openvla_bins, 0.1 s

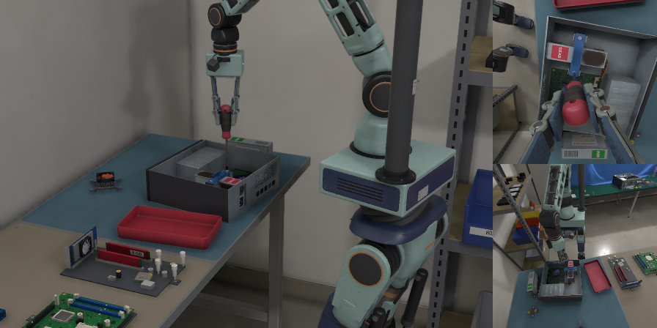R -56 -129 2105, 0 92 38, -99 -4 10, 29. Base. Camera 945, 0 -92 -38

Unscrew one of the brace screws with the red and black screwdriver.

128 128 128 128 90 112 36 128 128 128
